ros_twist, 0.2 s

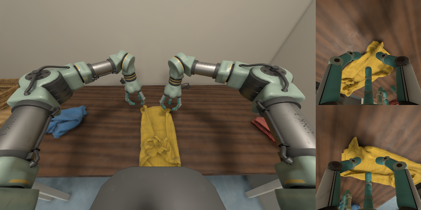R 566 -65 900, 3 10 -99, -99 13 -2, 42, tips 0 -29 147, 25 14 147, -25 14 147. L 607 118 900, 3 -12 -99, 99 -12 4, 42, tips 0 29 147, 25 -15 147, -25 -14 147. Base. Head 0 40. Camera 112 0 1293, 76 0 -65, 0 -100 0

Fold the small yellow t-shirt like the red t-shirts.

right_twist: {linear: {x: 0.129, y: -0.009, z: -0.048}, angular: {x: 0.09, y: -0.05, z: 0.20}}
right_gripper: {position: 0.042}
right_thumb: {thumb_x: 0.000, thumb_y: 0.000, thumb_z: 0.000}
right_index: {index_x: 0.000, index_y: 0.000, index_z: 0.000}
right_middle: {middle_x: 0.000, middle_y: 0.000, middle_z: 0.000}
left_twist: {linear: {x: 0.052, y: -0.051, z: -0.044}, angular: {x: -0.02, y: -0.01, z: 0.32}}
left_gripper: {position: 0.042}
left_thumb: {thumb_x: 0.000, thumb_y: 0.000, thumb_z: 0.000}
left_index: {index_x: 0.000, index_y: 0.000, index_z: 0.000}
left_middle: {middle_x: 0.000, middle_y: 0.000, middle_z: 0.000}
cmd_vel: {linear: {x: 0.000, y: 0.000}, angular: {z: 0.00}}
head: {pan: 0.00, tilt: 0.00}
